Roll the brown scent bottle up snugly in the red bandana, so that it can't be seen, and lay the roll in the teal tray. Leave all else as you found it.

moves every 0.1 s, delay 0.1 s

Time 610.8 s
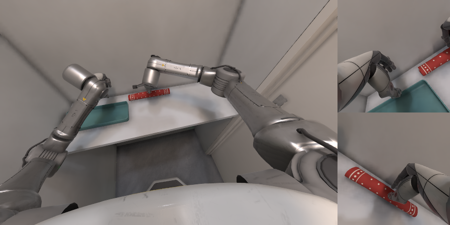C553 R466630395496599515476484596005t516535635i517566636m507547580r489544571e559571341 L412611373497599513524514404061t512488634i525411636m507410635r489410631e384611276

R502499497
hold
hold
R510495498 L510501502
R519490497 L520504507
R530485496 L530508511501500500500
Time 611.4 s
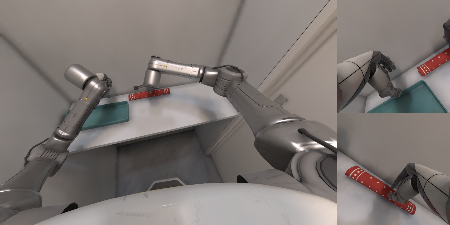C553 R469628394496599517476483596005t516535635i517566636m507547580r489544571e562571341 L414612374497599513524514404061t512488634i525411636m507410635r489410631e386612277

R537484495 L535510513e520504516
R542485495 L537511514501500501500
R544487494e540494493 L537510515
R545489493498500499500e539494491 L538511515501500500500
R545491493 L538511515
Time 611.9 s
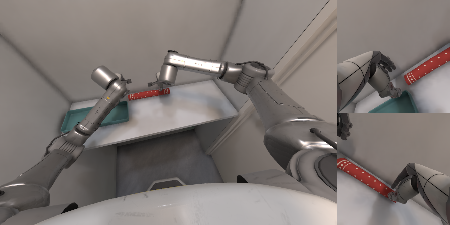C553 R489621392496598517476483596005t516535635i517566636m507547580r489544571e580566339 L432617382496599514524515404061t512488634i525411636m507410635r489410631e396613285

R545492493 L537511514501500500500
R544493493498500500500 L537511514
R543492493 L537511514502500500500
R540493493 L537511515
R531494495499500499500 L535511514e525496514
